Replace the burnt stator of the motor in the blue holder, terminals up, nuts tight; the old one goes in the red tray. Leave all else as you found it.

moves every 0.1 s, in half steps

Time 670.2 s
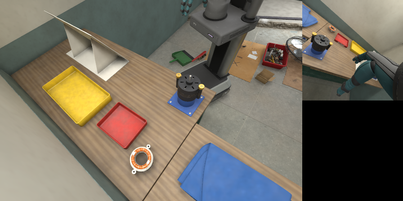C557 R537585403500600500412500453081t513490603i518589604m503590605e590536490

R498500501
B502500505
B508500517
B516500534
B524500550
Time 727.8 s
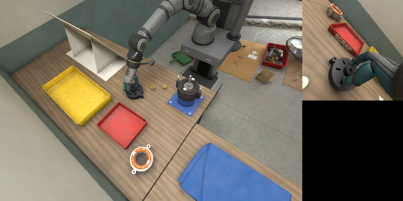C557 R463651360502600499438500422039t513514605i520565605m505565605e530590439

hold
Rt499499500
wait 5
R500500500
hold
hold
R506468499
R515434498497500499500
R542404491492500498500
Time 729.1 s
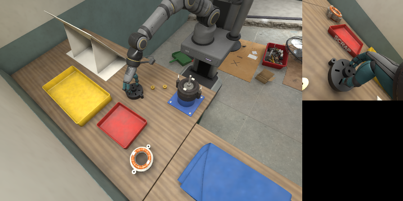C557 R464647360502600499438500422043t512511605i520567605m505567605e531589439

R568398485487500494500
R590400479484498493500
R599402478481498492500
R600406477481498492500
R602408476481498492500
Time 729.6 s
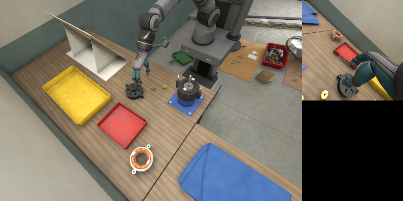C557 R482626356506599487438493422043t512511605i520567605m505567605e542577445

R604412475481498492500
R610418474481498492500
R616436472481498492500
R624456470481498492500
R629478469481498492500
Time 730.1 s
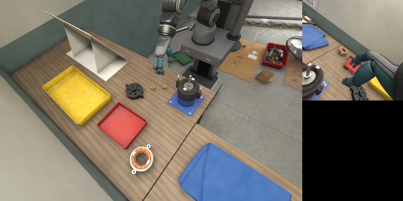C557 R507610350511596473439485422043t512511605i520567605m505567605e555569452

R622490471484498493500
R602496476487498494500
R573498482490498495500
R540500490
hold
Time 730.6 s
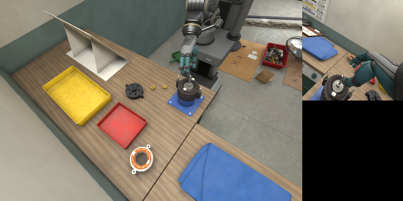C557 R528609345515592464439480423043t512511605i520567605m505567605e563566456

hold
hold
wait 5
Rt500499500i500503500
Rt500489500i500514498m500508500
Rt499473496i499529493m500523497
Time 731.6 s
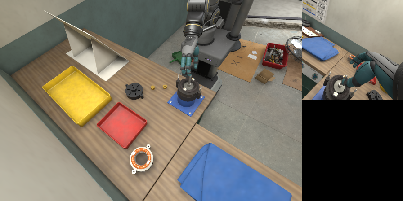C557 R528609345516592464439480423054t512506605i520574605m505571605e563566456

Rt498464489i498537486m499534491
Rt500468485i498530486m498532489
Rt501480487m498522490
Ri499507495m499513492
hold
